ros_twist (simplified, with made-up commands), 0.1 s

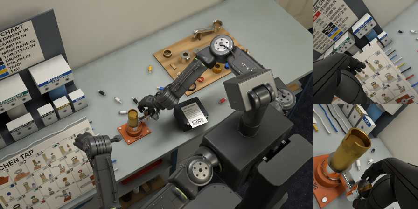R 488 79 92, 0 0 -100, 97 26 0, 38, tips 12 14 105, 20 65 105, 5 64 105, -8 36 47, -18 34 43. L 394 411 301, 0 0 -100, -100 0 0, 81, tips 13 10 103, 18 -89 104, 3 -90 105, -11 -90 102, -24 -88 86. Base. Camera -259 667 1597, 42 -36 -83, -65 -76 1

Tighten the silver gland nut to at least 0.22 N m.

right_twist: {linear: {x: -0.001, y: -0.008, z: 0.002}, angular: {x: -0.02, y: -0.06, z: 1.63}}
right_gripper: {position: 0.039}
right_thumb: {thumb_x: 0.000, thumb_y: 0.000, thumb_z: 0.000}
right_index: {index_x: 0.000, index_y: 0.000, index_z: 0.000}
right_middle: {middle_x: 0.000, middle_y: 0.000, middle_z: 0.000}
right_ring: {ring_x: 0.000, ring_y: 0.000, ring_z: 0.000}
right_little: {little_x: 0.000, little_y: 0.000, little_z: 0.000}
left_twist: {linear: {x: 0.000, y: 0.000, z: 0.000}, angular: {x: 0.00, y: 0.00, z: 0.00}}
left_gripper: {position: 0.081}
left_thumb: {thumb_x: 0.000, thumb_y: 0.000, thumb_z: 0.000}
left_index: {index_x: 0.000, index_y: 0.000, index_z: 0.000}
left_middle: {middle_x: 0.000, middle_y: 0.000, middle_z: 0.000}
left_ring: {ring_x: 0.000, ring_y: 0.000, ring_z: 0.000}
left_little: {little_x: 0.000, little_y: 0.000, little_z: 0.000}
cmd_vel: {linear: {x: 0.000, y: 0.000}, angular: {z: 0.00}}
